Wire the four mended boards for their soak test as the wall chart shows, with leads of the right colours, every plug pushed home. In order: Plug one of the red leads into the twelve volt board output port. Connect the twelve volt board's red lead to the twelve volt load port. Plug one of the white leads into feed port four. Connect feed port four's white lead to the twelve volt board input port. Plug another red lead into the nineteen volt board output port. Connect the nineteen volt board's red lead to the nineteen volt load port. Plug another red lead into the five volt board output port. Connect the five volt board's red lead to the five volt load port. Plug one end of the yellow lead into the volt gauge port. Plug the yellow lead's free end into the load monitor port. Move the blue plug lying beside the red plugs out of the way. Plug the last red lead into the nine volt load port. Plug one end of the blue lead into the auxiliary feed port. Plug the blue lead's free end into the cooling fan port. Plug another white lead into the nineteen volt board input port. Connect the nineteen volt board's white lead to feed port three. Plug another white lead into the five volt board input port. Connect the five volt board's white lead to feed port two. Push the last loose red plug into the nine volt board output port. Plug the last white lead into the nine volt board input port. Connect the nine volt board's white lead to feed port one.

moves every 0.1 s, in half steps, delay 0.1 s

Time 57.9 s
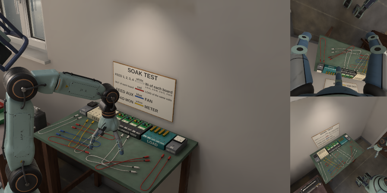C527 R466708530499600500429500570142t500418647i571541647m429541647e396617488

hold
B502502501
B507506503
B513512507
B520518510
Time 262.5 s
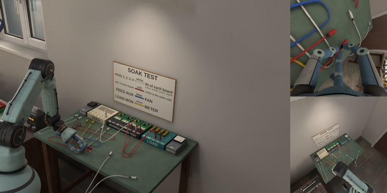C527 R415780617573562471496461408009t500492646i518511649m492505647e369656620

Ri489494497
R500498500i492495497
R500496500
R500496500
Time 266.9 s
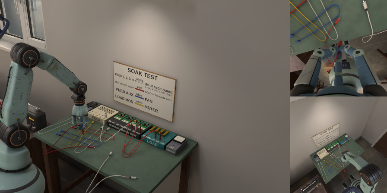C527 R415742617500600500513500401002t500493646i509505647m492504647e369621573

R475500487 B514494500
R472500486 B514494500
R474500485 B514493500
R475500482 B514493500
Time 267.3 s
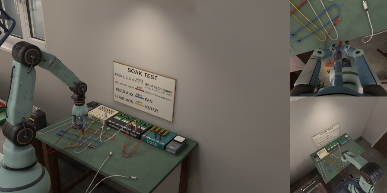C527 R415742617500600500513500401002t500493646i509505647m492504647e371620573

R476500484 B514494500
R474500485 B514494500
R475500487 B513494500
R477500486 B512494500
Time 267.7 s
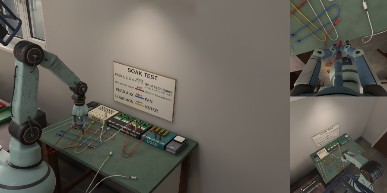C527 R416742617500600500513500401002t500493646i509505647m492504647e373618572

R479500487 B511495500
R483498490 B510496500
R483500492 B508496500
R489500494 B506497500
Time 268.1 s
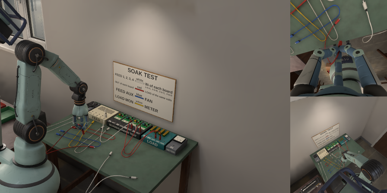C527 R416742618500600500513500401002t500493646i509505647m492504647e375618572

R491500493 B505498500
B503498500
R497500499
hold
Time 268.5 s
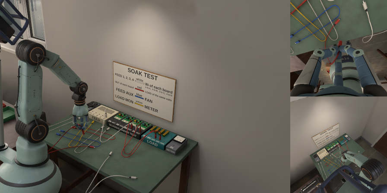C527 R416743618500600500513500401002t500493646i509505647m492504647e376617572

hold
hold
hold
R500500500
